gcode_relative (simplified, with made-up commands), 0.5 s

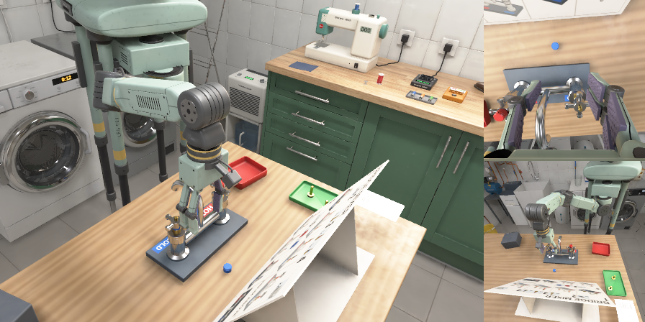R 799 -196 152, 1 -1 -100, 22 -98 1, 70. Base. Camera 1291 -498 681, -65 52 -56, 59 80 6

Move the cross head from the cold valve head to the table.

G91 G1 X-46.7 Y-36.7 Z11.9 A0.0 B0.0 C-5.0 S69.6
